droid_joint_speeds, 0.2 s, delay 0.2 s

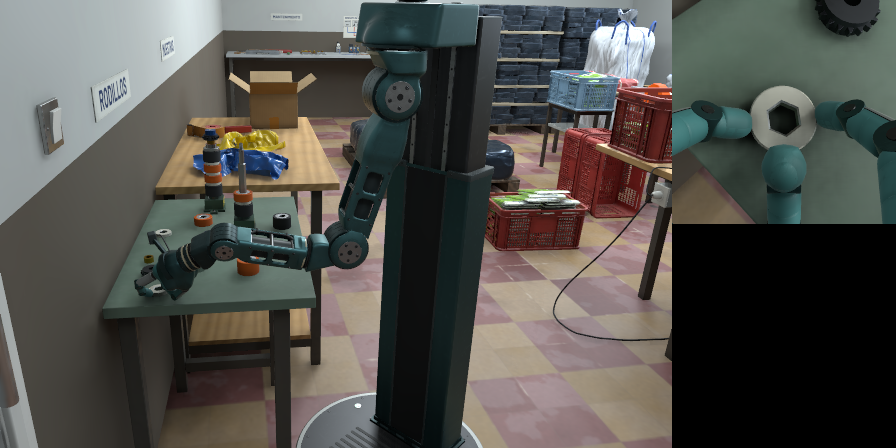R joints 34 9 94 -19 -42 158, 433 -367 5, -2 -64 -77, -94 28 -21, 42, tips 0 -33 143, 29 17 155, 19 -11 99. Torso joints 599. Base. Camera 1015 725 636, -68 -64 -36, -69 73 2

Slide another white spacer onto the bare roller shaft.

[0.24, 0.04, 0.58, 0.09, -0.60, -0.17, 0.74, 0.000, 0.000, 0.000, 0.000, 0.000, 0.000, 0.000, 0.000, 0.000, 0.000, 0.000, 0.000, 0.00]
